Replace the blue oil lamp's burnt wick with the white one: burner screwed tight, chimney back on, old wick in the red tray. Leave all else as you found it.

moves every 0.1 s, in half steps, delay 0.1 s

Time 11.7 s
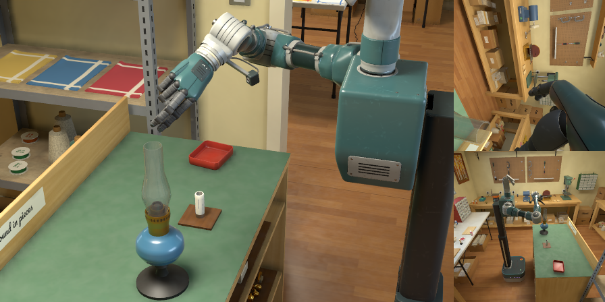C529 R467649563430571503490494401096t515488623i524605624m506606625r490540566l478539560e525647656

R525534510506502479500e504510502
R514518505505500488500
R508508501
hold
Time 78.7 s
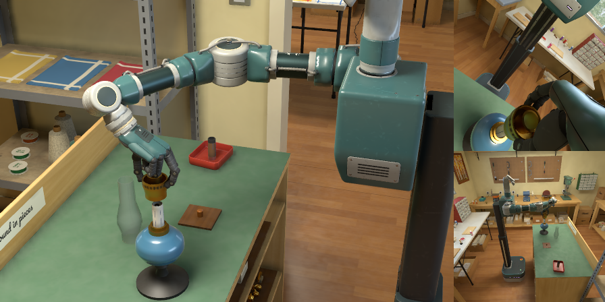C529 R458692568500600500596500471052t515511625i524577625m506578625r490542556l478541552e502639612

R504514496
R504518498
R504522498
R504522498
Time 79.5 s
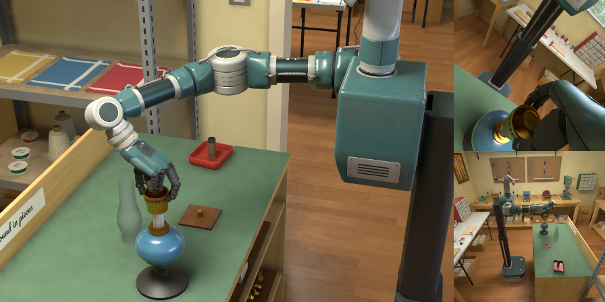C529 R459702568500600500596500471052t516511625i524577625m506578625r490543555l478541551e502644612

R504542498
R504538498e499518488
R502530500e499512488
R504522500e497512488
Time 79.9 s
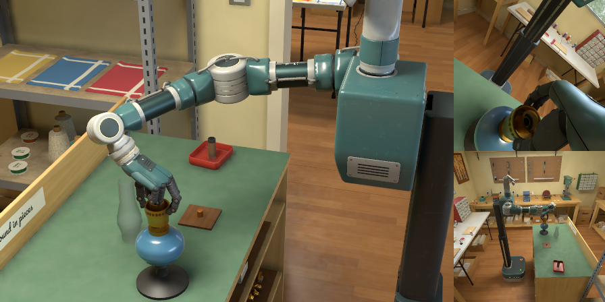C529 R458710568500600500596500471052t516511625i524577625m506578625r490543555l478541551e502649610

R504514498e497510488
R502508498
hold
hold
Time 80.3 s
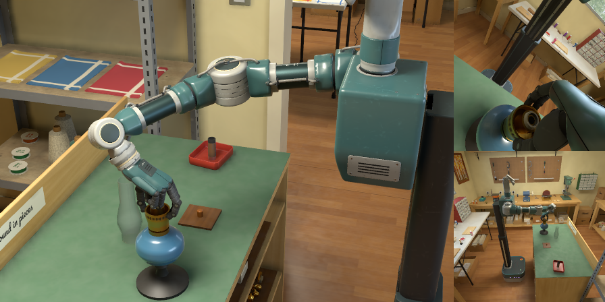C529 R458713568500600500596500471052t516511625i524577625m506578625r490543555l478541551e502650609

hold
R504504498500504500500
R504504496500522500500
R504504496500548500500
R504506496500576502500e516508575
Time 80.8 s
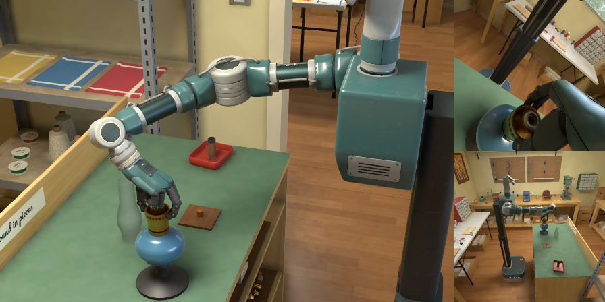C529 R458713568500600500593500464052t516511625i524577625m506578625r490543555l478541551e503650611

R504506496500598502500
R504506496498608500500e537504607
R504506496498610500500
R503506494500608500500e543488589
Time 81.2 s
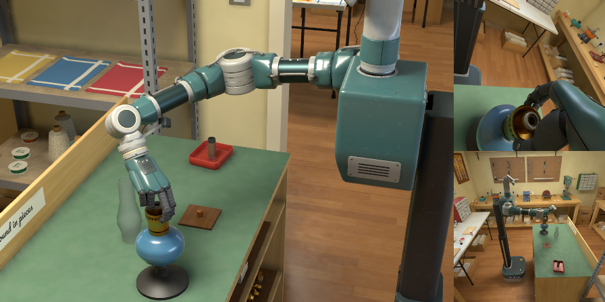C529 R458713568500600500552501414051t515510625i524577625m506577625r490543555l478541551e508651630

R503508494500604502500e540470575
R504508496498590502500e528448552
R504506498498574500500i499491499m500491498e514442525
R504508498500568498500
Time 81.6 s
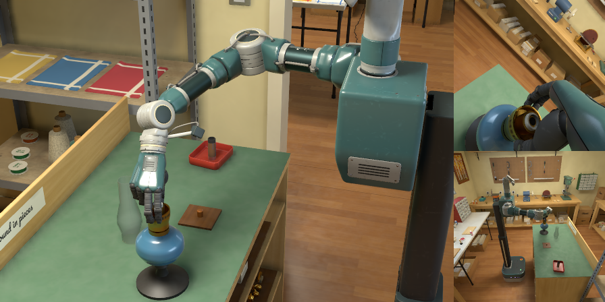C529 R458713567499600500480500402051t513510624i524576625m506577625r490543555l478541551e516644646

R504508498502562500500
R504508498502554500500
R506508500500548500500t504523497e494448478
R506508498500546500500e497488492
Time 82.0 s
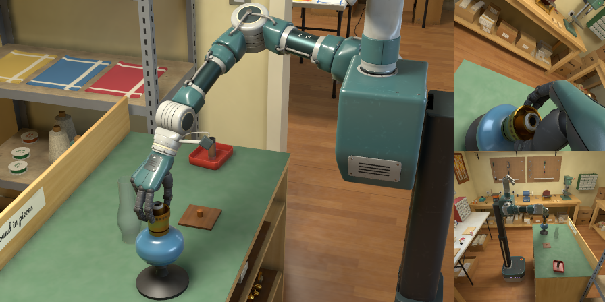C529 R457713567500600500439500421052t513510624i524576625m506577625r490543555l478541551e516628644

R506508498500548498500e501534510
R506508496500564498500t506523497e502584520
R504508498502586500500e495588506
R502506498502600502500e478562476
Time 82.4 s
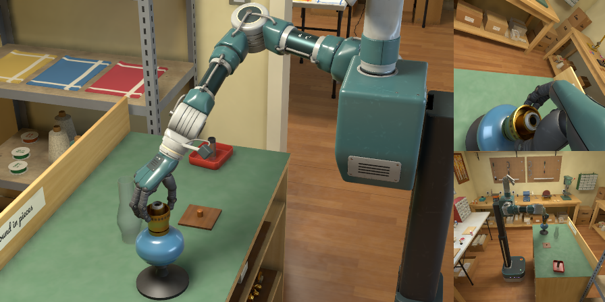C529 R457713567500600500414500449051t513511624i524577625m506578625r490543555l478541551e516633646

R504506496502608502500
R504506496500610502500e460528427
R502504496500610500500
R502504496502596500500
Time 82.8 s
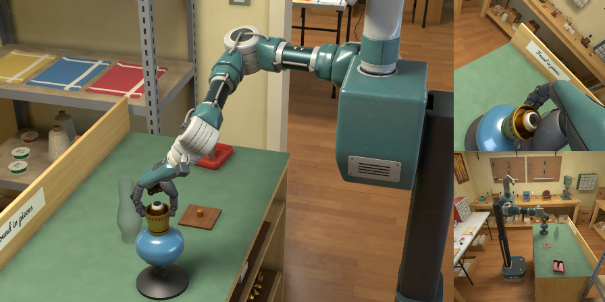C529 R457713568500600499403500524051t515511624i524577625m506578625r490543555l478541551e511642637

R504504496502574500500e477520438
R504504496502546500500e484498457
R504504496502520500500
hold
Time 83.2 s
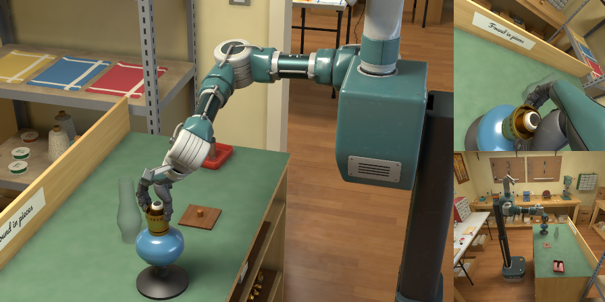C529 R457714568500600500430500571051t515511624i524577625m506578625r490543555l478541551e505645625

hold
Rt503515498i499492499m500492498
R502504496500496500500t501504500i500498500m500498500
R502502496500494500500t500499500i500501500m500501500
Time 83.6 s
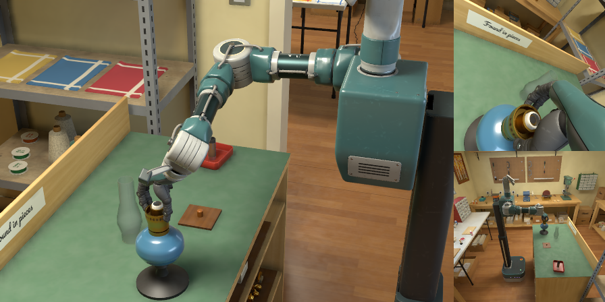C529 R457714568500600500432500573052t515511624i524578625m506578625r490543555l478541551e505645624

R502502496500490500500t500499500i500501500m500501500
R503502494500472500500t500498500i500502500m500502500
R506500496500452498500t500498500i500502500m500502500
R506500498500426498500t500494500i500507500m500507500r500499502l500499501e523480558
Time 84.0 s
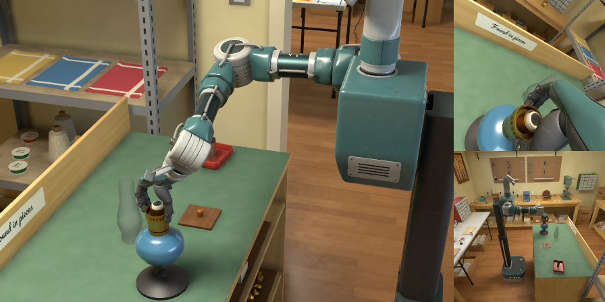C529 R457714568500600500424500565056t515510624i524580625m506581625r490543555l478541551e506644626

R506500498500404500500t500493500i500511500m500511500r500499504l500499503
R506500500498394500500t500495500i500508500m500509500r500498507l501498506
R504500500498394498500t500498500m500503500
R502500500498404500500l501500502
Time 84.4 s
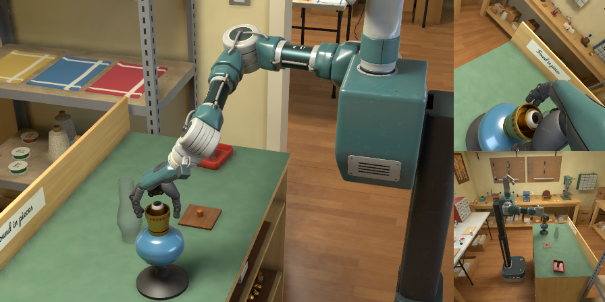C529 R458714567501600500400501504073t515503624i524590625m506591626r490541560l478540554e512641640

R500500498498416500500t500501500r500500502l500500502
R500500498500426498500r500500502e506434502
R500498498498436500500r500500502
R498496498498446500500r500500502l501500502
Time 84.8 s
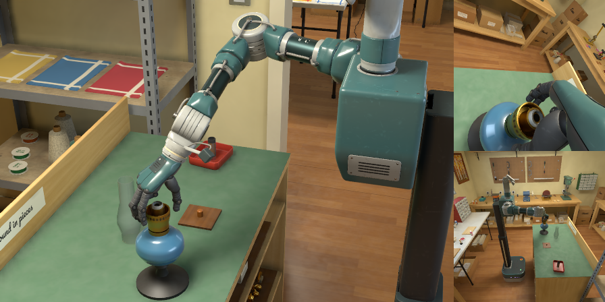C529 R459715568501600501418501443073t515503624i524591625m506591626r490540564l478539557e517633646

R500498498500450500500e503522508
R500498498500448500500e508566519
R502500498500440500500e507600515
R502498496498434500500e506610503
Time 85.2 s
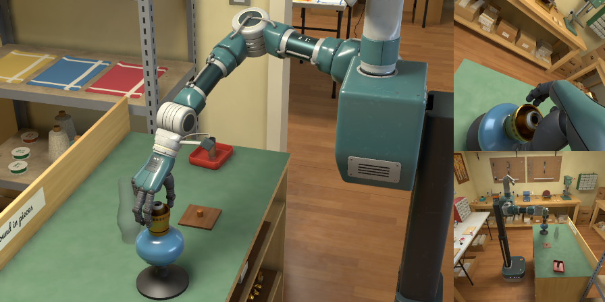C529 R458714568500600501446500416072t515503624i524591625m506591626r490540566l479539559e517636648

R502498496498428500500e494598478
R502500496500414500500
R502500496500400500500
R500500496500394500500
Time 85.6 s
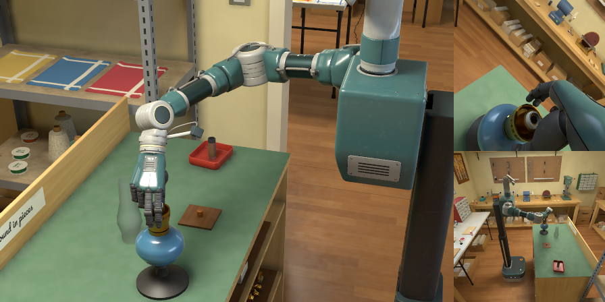C529 R458714568500600500499500400072t515503624i524591625m506591626r490540566l479539559e516655644

R500500498502392500500
R502498498502392500500e452484386
R502496498502396500500
R500496498502414500500
